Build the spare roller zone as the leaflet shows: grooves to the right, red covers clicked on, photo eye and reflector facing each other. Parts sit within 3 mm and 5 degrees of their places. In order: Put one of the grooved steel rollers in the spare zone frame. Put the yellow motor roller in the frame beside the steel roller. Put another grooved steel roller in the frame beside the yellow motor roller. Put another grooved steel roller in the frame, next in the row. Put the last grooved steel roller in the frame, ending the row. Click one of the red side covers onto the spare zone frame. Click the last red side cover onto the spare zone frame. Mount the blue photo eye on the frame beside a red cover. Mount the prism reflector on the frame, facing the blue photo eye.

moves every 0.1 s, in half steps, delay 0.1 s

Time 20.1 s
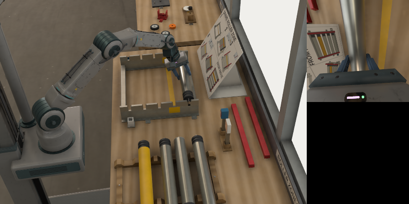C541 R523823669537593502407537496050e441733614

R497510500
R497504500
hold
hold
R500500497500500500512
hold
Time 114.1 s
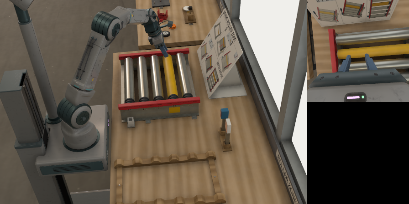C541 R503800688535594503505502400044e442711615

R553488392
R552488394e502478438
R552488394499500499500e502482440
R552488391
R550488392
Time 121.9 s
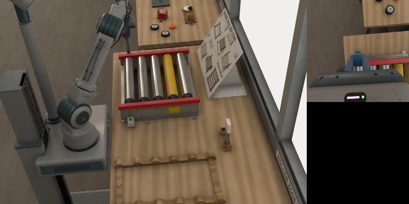C541 R449795729499593536600500505022e445717622

R500516497
R501506499
hold
R501500499
hold
hold
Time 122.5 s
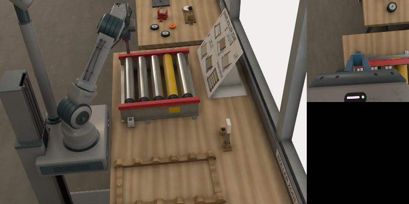C541 R449799729499593536600499505022e446718623

R499506501501500501500
R496516502503500503500
R497526500
R500530500
R500532500
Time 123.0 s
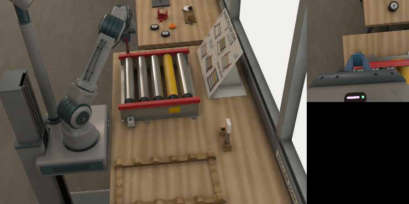C541 R449802729498593537600501505022e447719624

R500532500500502500500
R500526500
R499520499
R500512500
hold
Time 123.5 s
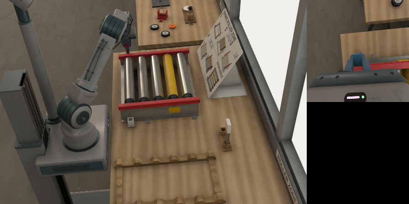C541 R448810729498593537600501504022e447721626

hold
R500502500500500500518
Re510504498
hold
hold
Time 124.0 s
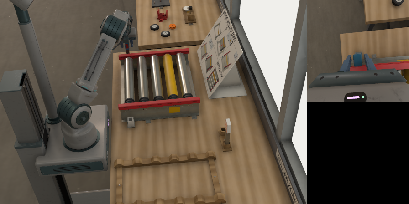C541 R448811729498593537600500504040e448722626

R501492496
R501482493
R501462484
R501438474
R512426457500504500522
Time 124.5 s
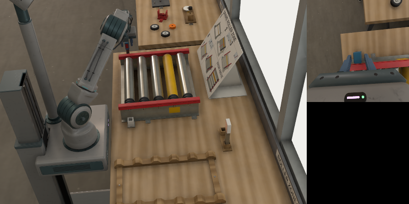C541 R449806728498593537600500504040e448720624

R527426433499510501500
R543442415497516503500
R560472403496524502500
R568492400496528502500
R569498398496528502500
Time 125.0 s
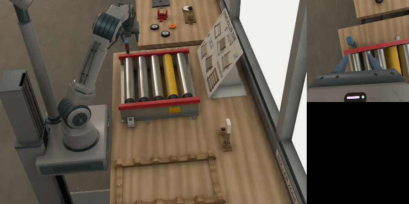C541 R458790709502593536600501492062e444707605

R569498395496528502500
R569498395494530500500
R568498397494530500500
R569498398496528502500
R569498398496528502500
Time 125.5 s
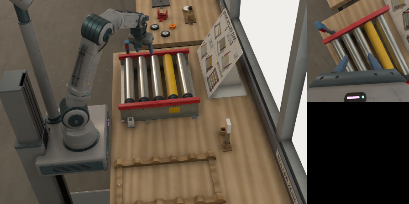C541 R476790680510595531594502465062e436699589

R568498397494528500500
R568498397494528500500
R568498397496528502500
R568500397496530502500
R568498397497530500500
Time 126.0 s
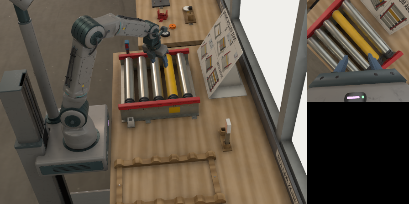C541 R495789652516596524581501441062e431696580

R568498397499528499500
R568498397500528497500
R569498398500530497500
R569496398501530496500
R569498398501528496500e517508472
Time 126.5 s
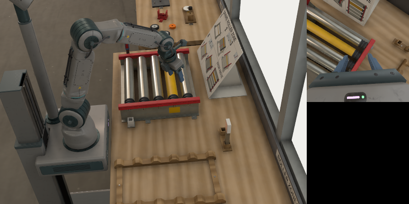C541 R512789626522596518564500423062e430695574

R569498398501528496500
R569498398501530496500
R569496398501530496500
R566498398501528496500
R568498397501528496500
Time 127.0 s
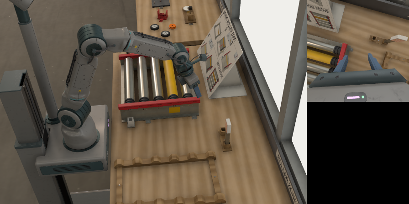C541 R531788598529595513540500408062e436698567

R569498398501530496500
R569498398501530496500
R563506409500526497500
R555522429500520497500
R543530455500514497500
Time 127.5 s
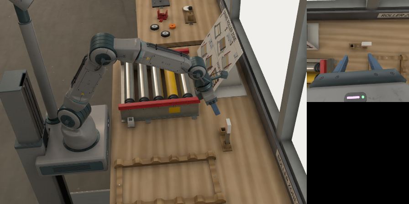C541 R549788569535594505514500401062e447704560

R526526480
R511516497
R504510501
hold
hold
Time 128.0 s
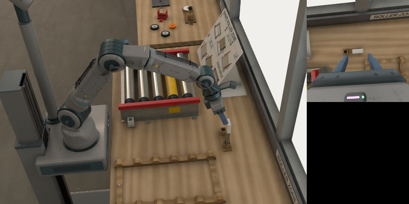C541 R557794561536593502506500400062e454708558

hold
R503512500
R508524500500498500500
R513536501500496500500
R517542502500496500500
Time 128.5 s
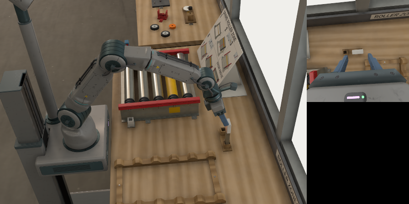C541 R558797561536593502506500400062e455709558

R517544502
R516540501
R513532501
R510524501
R504514501
